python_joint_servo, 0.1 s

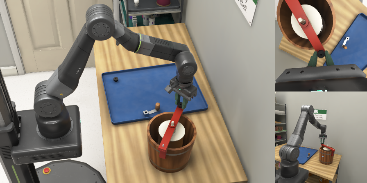R joints 1 40 72 0 68 142, 614 -72 1031, 0 0 -100, -60 80 0, 25. Torso joints 492. Base. Camera 255 -1119 2204, 11 69 -71, 99 -15 1
arm.servo_j([0.013, 0.695, 1.255, -0.001, 1.191, 2.480])
arm.gripper.move(0.025)
torso.move(0.492)
base.move(0.000, 0.000, 0.000)

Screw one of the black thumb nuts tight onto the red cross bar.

arm.servo_j([0.013, 0.697, 1.254, -0.001, 1.191, 2.887])
arm.gripper.move(0.040)
